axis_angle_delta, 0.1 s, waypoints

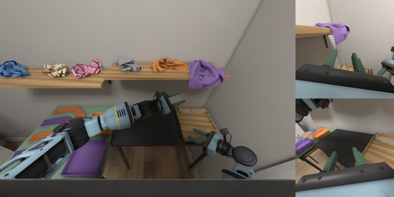R 389 -252 164, 67 65 -34, 69 -72 -1, 50. L 516 -178 323, 34 -93 11, -87 -35 -35, 45. Base. Head 0 42. Camera 111 0 679, 74 0 -67, 0 -100 0

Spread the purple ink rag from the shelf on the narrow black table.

right position: 0.1 0.0 0.0; rotation: -0.87 0.23 0.43 0.6
left position: 1.6 -0.1 -0.1; rotation: -0.65 0.62 -0.44 12.3
base: 0.0 0.0 0.0
head: -0.1 -0.4
